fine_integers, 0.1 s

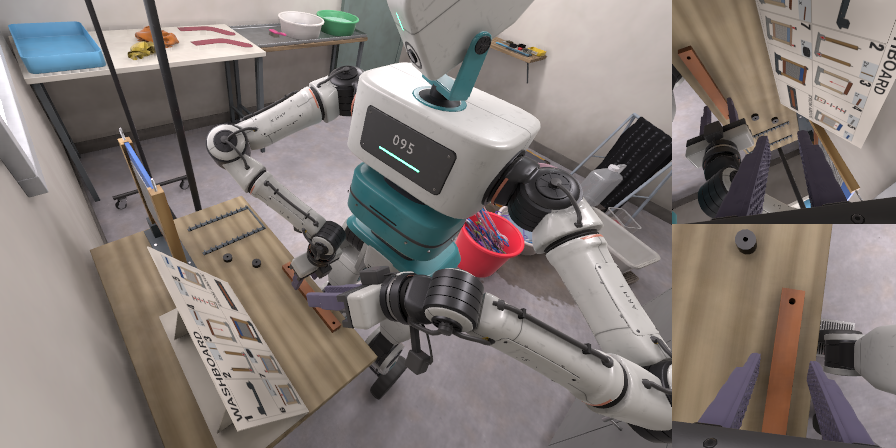R 251 -116 51, -3 -26 -97, -100 9 0, 54. L 384 65 328, 11 -69 -72, 96 -12 26, 32. Base. Camera 632 261 832, -55 -44 -71, -71 69 13
25149,-11571,5093,19758,-21695,2614,5386,38376,6538,32801,19041,15077,-4792,3186,0,0,0

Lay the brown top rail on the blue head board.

25149,-11649,4856,19768,-21701,2610,5386,38364,6558,32774,19042,15081,-4794,3186,11,0,0
